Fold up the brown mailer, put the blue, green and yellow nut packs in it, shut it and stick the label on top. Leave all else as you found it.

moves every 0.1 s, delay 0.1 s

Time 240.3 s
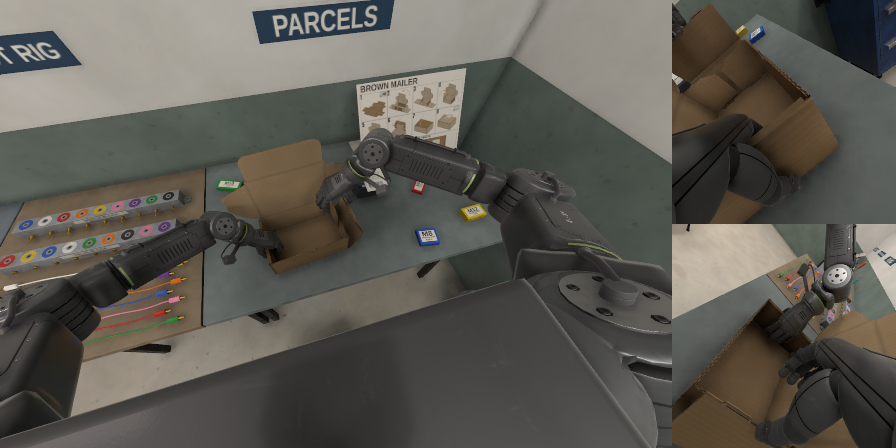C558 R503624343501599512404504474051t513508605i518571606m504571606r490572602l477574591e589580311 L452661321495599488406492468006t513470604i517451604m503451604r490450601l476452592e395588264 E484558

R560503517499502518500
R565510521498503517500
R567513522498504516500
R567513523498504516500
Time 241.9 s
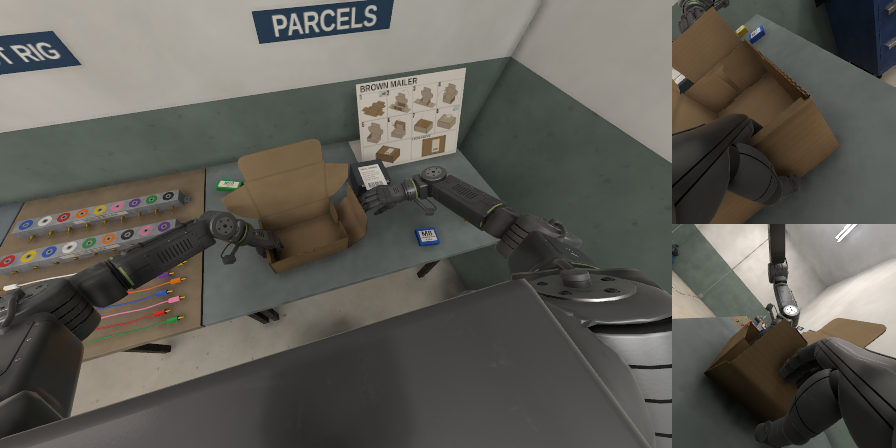C558 R526643350439579495424440475052t513507605i518571606m504571606r490572602l477574591e593595297 L451661322495599488406491468006t513470604i517452604m503451604r490450601l476452592e394587264 E484558

R454495486495494502500
R455497487496494500500
R458498488497494498500
R468501491499496493500
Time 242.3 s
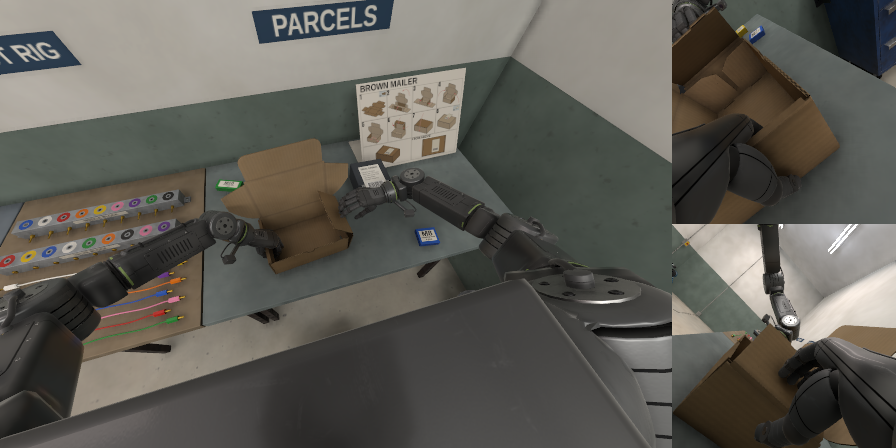C558 R510641345437576486428436474052t513507605i518571606m504571606r490572602l477574591e586598300 L451661321495599487406491468006t513470604i517452604m503451604r490450601l476452592e394587264 E484558

R480504493501497487500
R489507496504498483500
R493508497505498481500
R494508498505499481500m499501500
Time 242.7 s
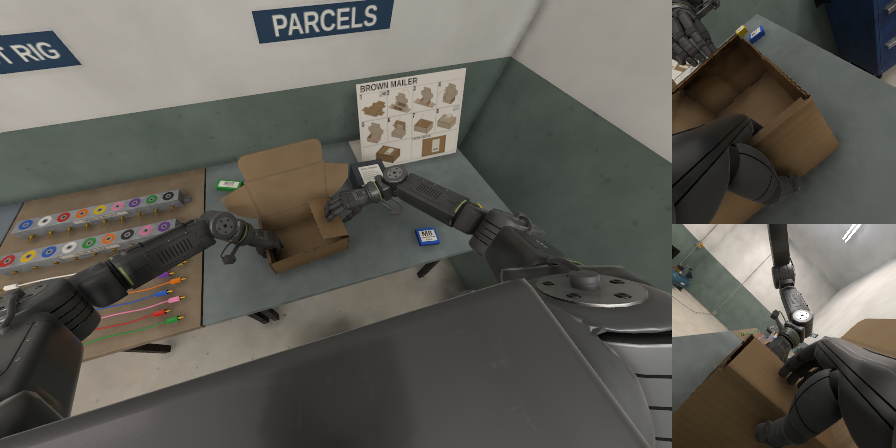C558 R502642342447583483422445471052t513507605i518572606m504571605r490572602l477574591e583597302 L451661321495599488406491468006t513470604i517452604m503451604r490450601l476452592e394587264 E484558

R494509498505499481500e498486513
R495511498506499481500
R496513499507499481500
R497514499507500481500m500499500
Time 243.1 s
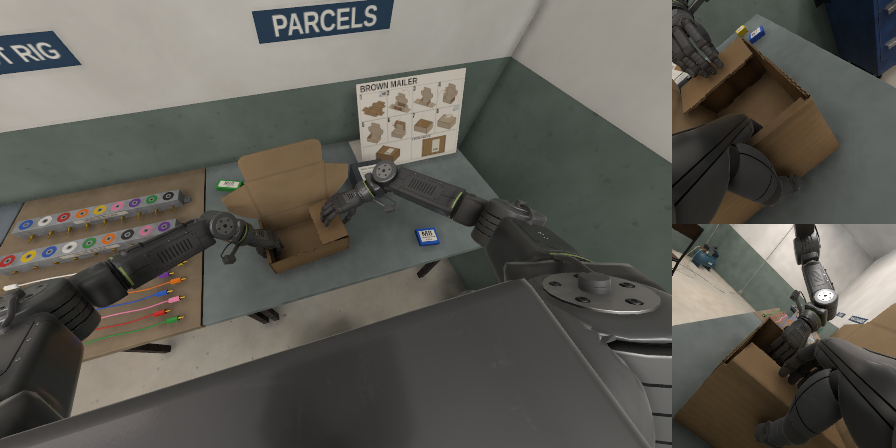C558 R501646342470595489411468467053t513507605i518572606m503573605r490572602l477574591e582592307 L451661322495599487406491468006t513470604i517452604m503451604r490450601l476452592e394587264 E484558

R497513499507500483500
R498509499505500488500
hold
R500502500m501499500
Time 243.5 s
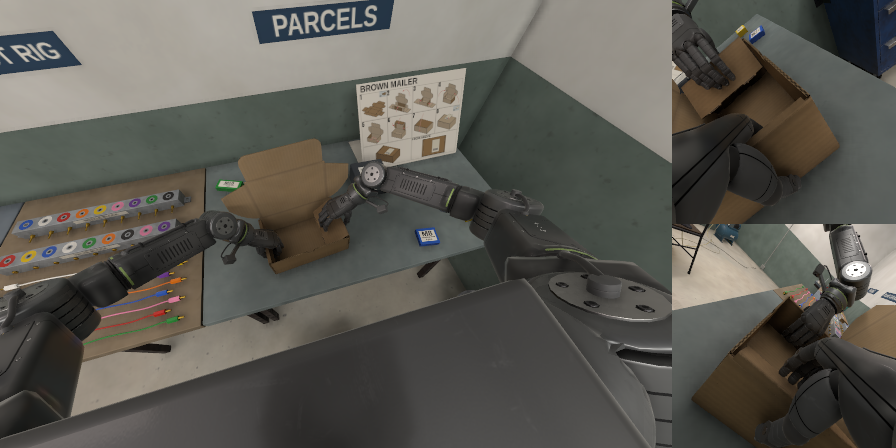C558 R501650342486599495407485465053t513507605i518572606m503572605r490572602l477574591e581590309 L451661322495599488406491468006t513470604i517452604m503451604r490450601l476452592e394587264 E484558

Ri500499500
hold
hold
R503505499497500500500t500504500i500501500r500494500l500494500
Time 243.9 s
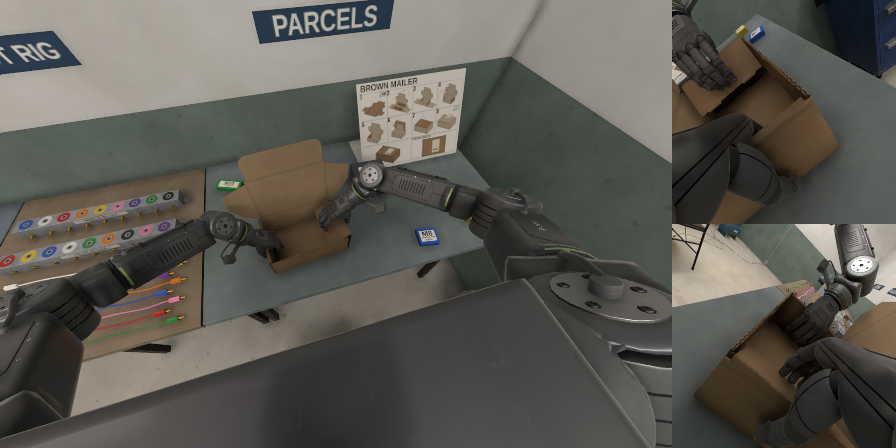C558 R501651342488599496407487465053t513507605i518572606m504572605r490572602l477574591e581590310 L451661321495599488406491468006t513470604i517452604m503451604r490450601l476452592e394587264 E484558

R506510499494500501500t500509500m499500500r500489500l500488500
R509514498492500502500t500510500m499500500r500489500l500489500
R510515498492500502500t500502500m500499500r500500499l500502500
R510514498493500501500t500502499i500496500m501496500r500499499l500503500
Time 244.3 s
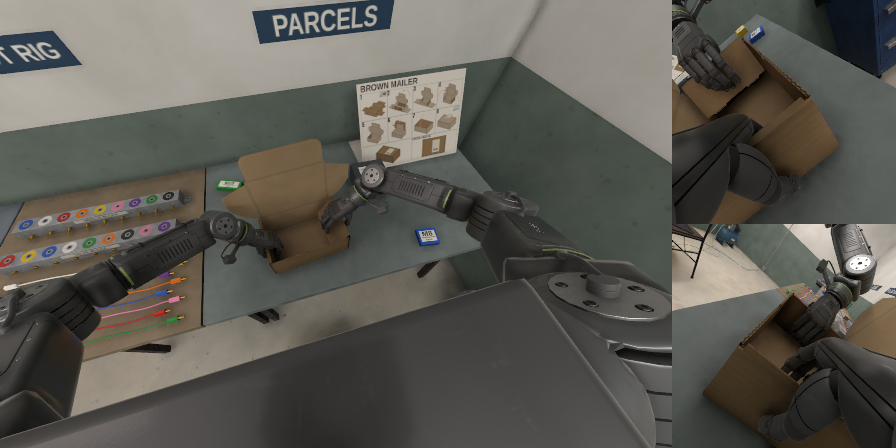C558 R503654342486598489408483466045t513515605i518573606m503572605r489566603l477563592e580591309 L452661321495599488406491468006t513470604i517451604m503451604r490450601l476452592e395587264 E484558

R507513498494500498500t500504499i500493500m501495500r500498500l500502500
R504512498497500495500t500506499r500499500
R501512499500500492500t500507499i500494500m500495500l500498500
R500512499503499490500t500507498i500494499m500494499r501498500l500497500
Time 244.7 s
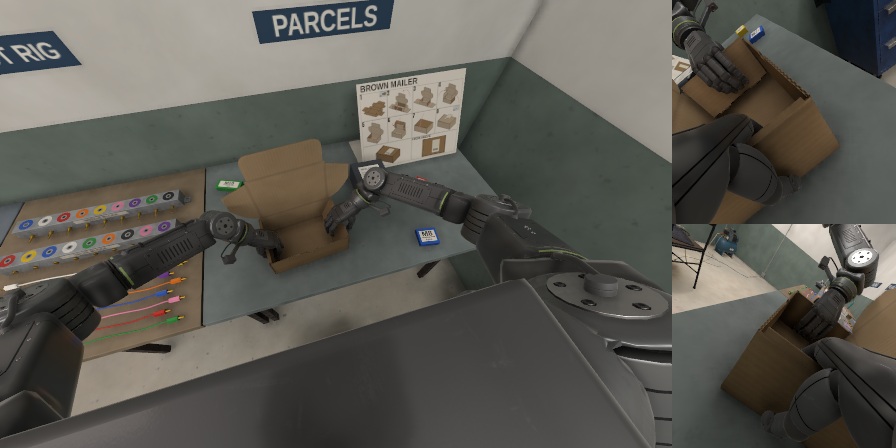C558 R505658341489598484407484467036t513520604i518568606m504568605r489568602l477566592e578593309 L452661322495599488406491468006t513469604i517451604m503451604r490450601l476452592e395587264 E484558

R500513499503499489500t500507498i500493499m500494499l500496500
R500512499502499492500t500506499i500493499m500494499l500496500
Rr500498500
Rt500504500i499495500m500496500l501498500
